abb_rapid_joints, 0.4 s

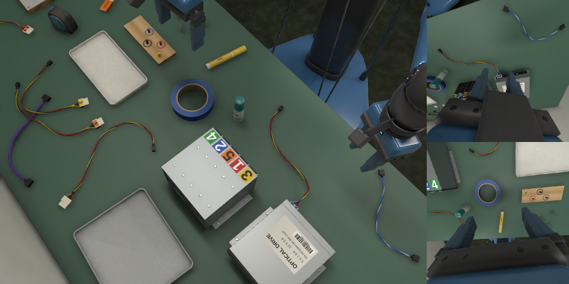R joints -3 16 101 1 -112 -168, 531 -188 225, 8 2 -100, -15 -99 -3, 94. L joints 9 13 97 5 -103 134, 538 268 192, 15 -6 -99, 61 79 5, 40. Torso joints 816. Base. Camera 916 204 903, -30 -24 -92, -60 80 -2
T_ROB_R: MoveAbsJ [-3.0,15.5,100.7,1.1,-111.8,-167.8], vmax, fine, tool0;
T_ROB_R: g_MoveTo 94.0;
T_ROB_L: MoveAbsJ [8.7,13.2,97.5,4.6,-102.5,134.5], vmax, fine, tool0;
T_ROB_L: g_MoveTo 39.8;
Set_torso [815.8];
Set_base [0.0,0.0,0.0];

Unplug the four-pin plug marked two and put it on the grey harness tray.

T_ROB_L: MoveAbsJ [7.3,12.1,92.8,5.9,-91.4,95.9], vmax, fine, tool0;
